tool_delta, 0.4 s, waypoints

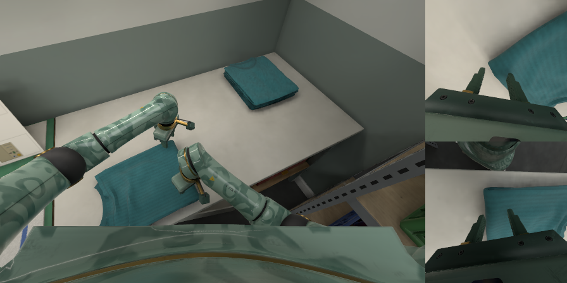R -84 594 188, -19 98 0, -75 -14 -64, 48. L -181 590 376, -17 98 6, -33 0 -94, 48. Base. Head 0 58. Camera 1454, 0 85 53, 100 0 0

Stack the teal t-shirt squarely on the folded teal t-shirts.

R504500508497502503500 L506504506492503568500 B500500500
